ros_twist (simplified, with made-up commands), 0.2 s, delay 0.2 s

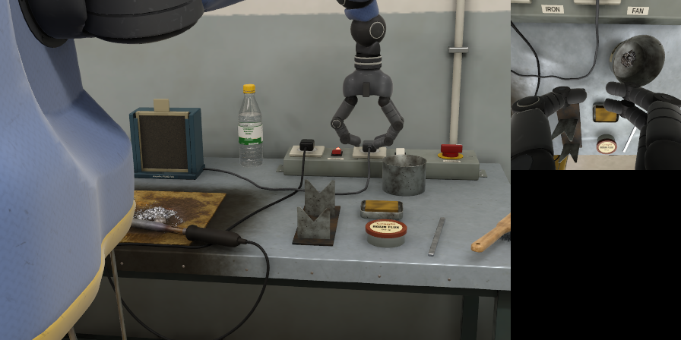R 928 -464 119, 0 -1 -100, -5 -100 1, 28, tips 0 -26 159, 15 24 160, -15 24 160. Camera -696 -506 555, 94 18 -29, 18 -98 -3

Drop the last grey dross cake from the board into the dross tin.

twist: {linear: {x: -0.110, y: 0.209, z: 0.001}, angular: {x: 0.01, y: -0.02, z: 0.11}}
gripper: {position: 0.028}
thumb: {thumb_x: 0.000, thumb_y: 0.000, thumb_z: 0.000}
index: {index_x: 0.000, index_y: 0.000, index_z: 0.000}
middle: {middle_x: 0.000, middle_y: 0.000, middle_z: 0.000}
